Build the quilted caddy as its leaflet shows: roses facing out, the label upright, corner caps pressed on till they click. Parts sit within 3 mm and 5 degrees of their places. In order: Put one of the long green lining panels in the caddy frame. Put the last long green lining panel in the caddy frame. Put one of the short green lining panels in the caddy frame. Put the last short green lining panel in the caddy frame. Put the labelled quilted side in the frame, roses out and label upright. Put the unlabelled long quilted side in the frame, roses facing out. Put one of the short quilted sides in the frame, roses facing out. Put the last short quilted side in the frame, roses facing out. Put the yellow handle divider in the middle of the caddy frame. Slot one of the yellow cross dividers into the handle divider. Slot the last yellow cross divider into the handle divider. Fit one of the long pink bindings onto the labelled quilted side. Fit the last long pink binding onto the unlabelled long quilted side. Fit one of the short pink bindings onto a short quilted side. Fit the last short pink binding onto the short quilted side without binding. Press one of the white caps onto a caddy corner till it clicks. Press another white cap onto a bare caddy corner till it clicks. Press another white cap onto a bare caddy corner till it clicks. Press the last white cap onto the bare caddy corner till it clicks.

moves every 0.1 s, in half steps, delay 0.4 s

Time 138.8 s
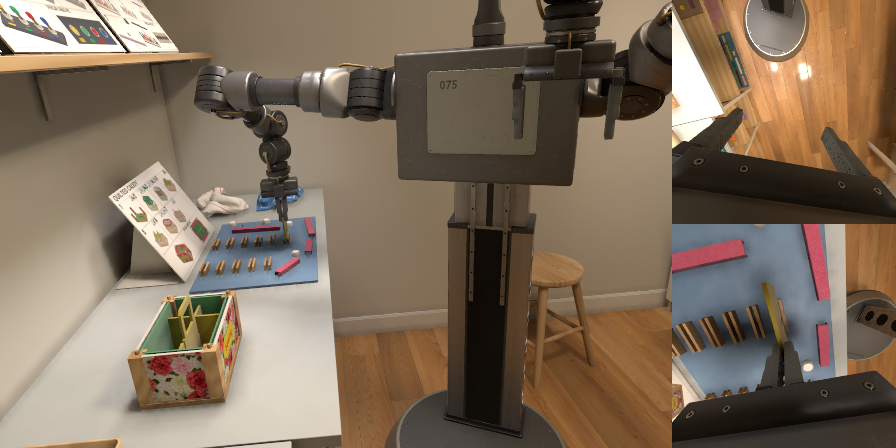C521 R451625599500600500600500505004e426523554 L581542426500600500591500459110e644463413

R485478380498466499500
R485478382499466498500
R485478380500464500500
R485478382500464500500
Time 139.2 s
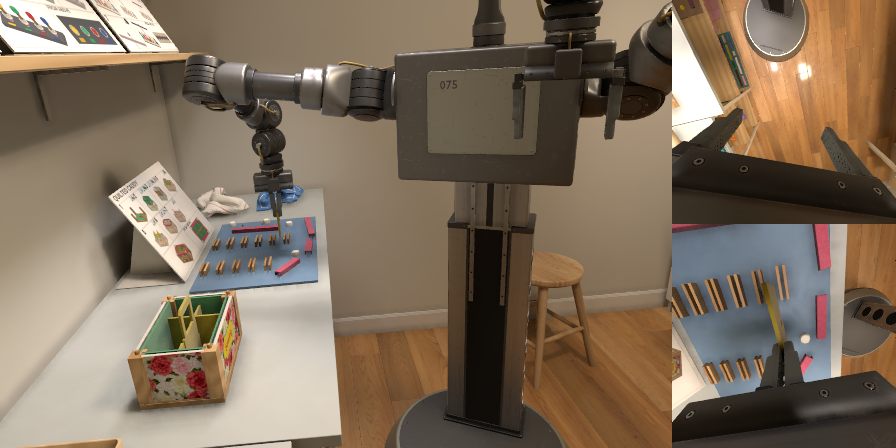C521 R448616580500600501599500517004e425514531 L581542426500600500591500459110e644463413

R485478380500464500500
R483478382499464498500
R485478380498464501500
R483478380498464501500
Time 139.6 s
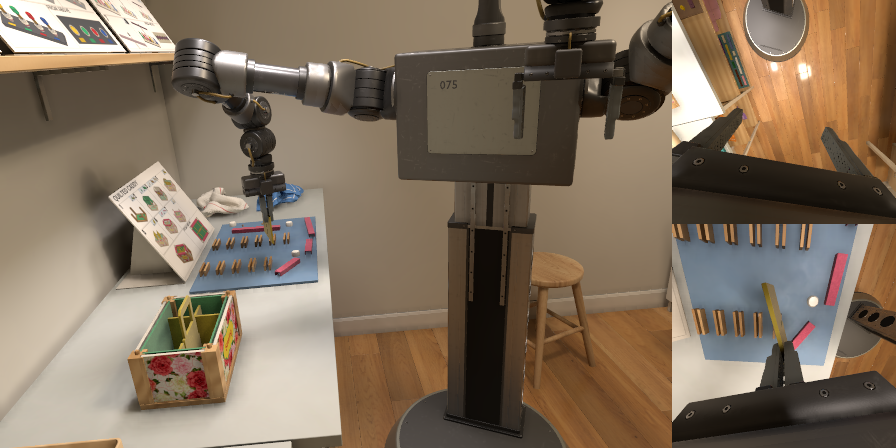C521 R445612557500600500592500540004e430507506 L581542426500600500591500459110e644463413

R485478380498464501500
R483478382500464500500
R483478382500464500500
R485476380500464500500e594474432
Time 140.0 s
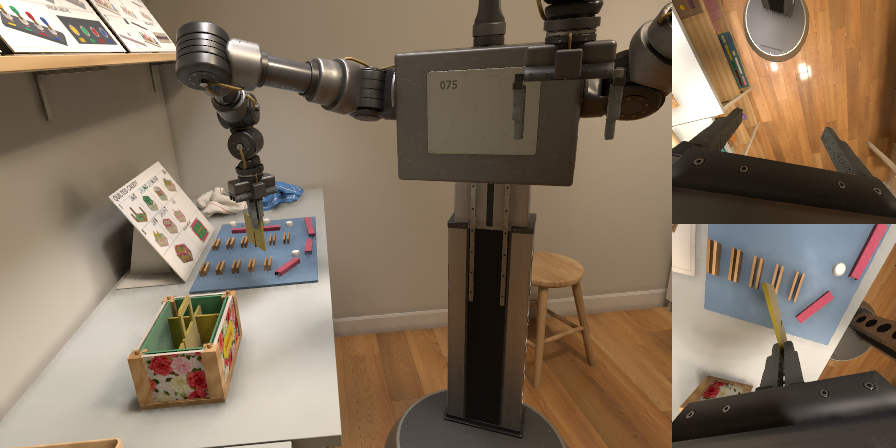C521 R442608533500600500579500561004e444501481 L581542426500600500591500459110e644463413

R485476382500464500500e588478443
R485476380498464501500e582482451
R483478380498462501500e575490457
R483478382498464501500e564492468
